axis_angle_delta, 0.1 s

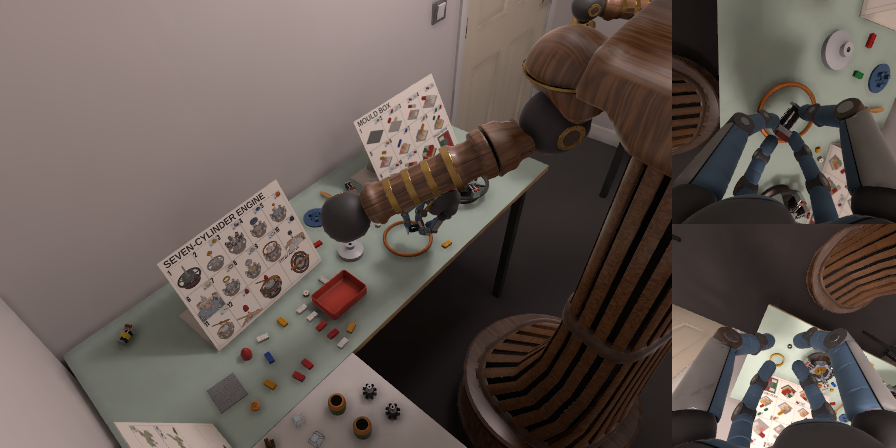R 435 -300 1116, 0 0 -100, 10 100 0, 43, tips 0 -32 179, 32 0 179, 0 31 179, -32 0 179. L 407 283 917, 29 22 -93, 33 89 32, 50, tips 0 42 179, 22 -1 181, 0 -27 179, -19 0 180. Base. Camera -408 981 1965, 64 -32 -70, -52 -85 -9

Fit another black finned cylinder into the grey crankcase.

right position: 0.0 0.0 0.0; rotation: 0.67 -0.74 0.05 0.1; gripper: 4.3; thumb: 0.0 -0.1 0.0; index: 0.0 0.0 0.0; middle: 0.0 0.0 0.0; ring: 0.0 0.0 0.0
left position: 1.8 -6.0 0.6; rotation: 0.01 -0.07 -1.00 6.0; gripper: 5.0; thumb: 0.0 0.0 0.0; index: -0.9 0.0 -0.4; middle: 0.0 0.0 0.0; ring: 0.9 0.0 -0.4
